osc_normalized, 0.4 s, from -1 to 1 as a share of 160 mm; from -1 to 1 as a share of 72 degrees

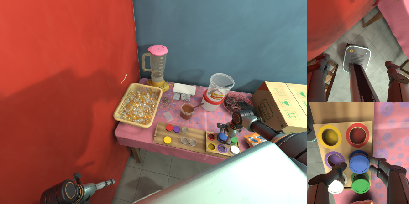R 290 -567 55, 0 0 -100, 83 -56 0, 52, tips 0 -35 145, 12 35 147, -12 34 147. L 272 179 130, 6 -18 -98, 17 -97 19, 126, tips 0 75 145, 12 -74 147, -12 -74 147. Base. Camera 121 -30 863, 57 -23 -79, -37 -93 0

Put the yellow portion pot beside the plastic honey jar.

[0.078, 0.107, 0.166, 0.000, 0.000, 0.000, 0.17, 0.000, 0.000, 0.000, 0.000, 0.000, 0.000, 0.000, 0.000, 0.000, 0.000, 0.000, 0.000, 0.000, 0.000, 0.000, -1.00, 0.000, 0.000, 0.000, 0.000, 0.000, 0.000, 0.000, 0.000, 0.000, 0.000, 0.000, 0.000]
